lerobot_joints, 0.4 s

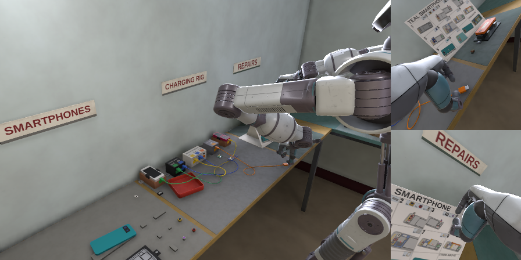R joints 114 72 -123 109 34 -42 79, 719 -445 282, 26 0 -96, 95 -17 26, 4, tips 24 41 133, 27 76 136, 9 54 93. L joints 86 16 -128 121 12 -74 113, 417 -112 36, 6 -4 -100, -92 38 -7, 17, tips 24 -32 133, 25 -85 135, 9 -54 93. Torso joints 558. Base. Camera -235 1059 825, 70 -57 -44, -63 -78 0
{"right_j1.pos": 114.2, "right_j2.pos": 72.1, "right_j3.pos": -123.2, "right_j4.pos": 108.6, "right_j5.pos": 33.9, "right_j6.pos": -41.6, "right_j7.pos": 79.0, "right_grip.pos": 3, "right_thumb_x.pos": 24.3, "right_thumb_y.pos": 40.5, "right_thumb_z.pos": 133.2, "right_index_x.pos": 26.5, "right_index_y.pos": 75.8, "right_index_z.pos": 135.6, "right_middle_x.pos": 8.8, "right_middle_y.pos": 53.8, "right_middle_z.pos": 92.9, "left_j1.pos": 86.5, "left_j2.pos": 15.5, "left_j3.pos": -128.1, "left_j4.pos": 121.4, "left_j5.pos": 11.8, "left_j6.pos": -74.2, "left_j7.pos": 112.8, "left_grip.pos": 14, "left_thumb_x.pos": 24.1, "left_thumb_y.pos": -31.9, "left_thumb_z.pos": 133.4, "left_index_x.pos": 25.3, "left_index_y.pos": -84.6, "left_index_z.pos": 135.4, "left_middle_x.pos": 8.9, "left_middle_y.pos": -54.3, "left_middle_z.pos": 92.9, "t1.pos": 557.8, "forward.pos": 0.0, "left.pos": 0.0, "turn_left.pos": 0.0}

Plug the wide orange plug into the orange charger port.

{"right_j1.pos": 114.2, "right_j2.pos": 72.1, "right_j3.pos": -123.2, "right_j4.pos": 108.6, "right_j5.pos": 33.9, "right_j6.pos": -41.6, "right_j7.pos": 79.0, "right_grip.pos": 3, "right_thumb_x.pos": 24.4, "right_thumb_y.pos": 40.3, "right_thumb_z.pos": 133.6, "right_index_x.pos": 26.6, "right_index_y.pos": 75.6, "right_index_z.pos": 135.6, "right_middle_x.pos": 8.8, "right_middle_y.pos": 53.9, "right_middle_z.pos": 93.1, "left_j1.pos": 83.1, "left_j2.pos": 14.9, "left_j3.pos": -128.3, "left_j4.pos": 118.0, "left_j5.pos": 9.9, "left_j6.pos": -74.1, "left_j7.pos": 112.6, "left_grip.pos": 8, "left_thumb_x.pos": 24.6, "left_thumb_y.pos": -38.0, "left_thumb_z.pos": 131.5, "left_index_x.pos": 26.6, "left_index_y.pos": -76.2, "left_index_z.pos": 133.4, "left_middle_x.pos": 8.9, "left_middle_y.pos": -53.7, "left_middle_z.pos": 92.2, "t1.pos": 557.7, "forward.pos": 0.2, "left.pos": 0.0, "turn_left.pos": 0.0}
